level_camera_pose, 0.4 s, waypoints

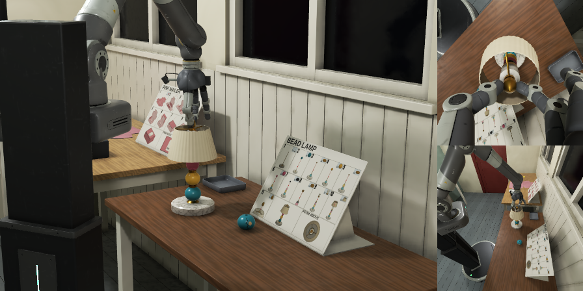R -91 428 2230, 1 100 0, 22 0 98, 19, tips 0 -23 175, 30 94 176, 0 20 177, -30 100 174. Base. Camera 749, 0 23 97, 100 0 0
R477607808501600500522500598019t500500500i500500500m500500500r500500500 B500500500

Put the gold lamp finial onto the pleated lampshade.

R477607808500600500589500545004t500508497m500488496
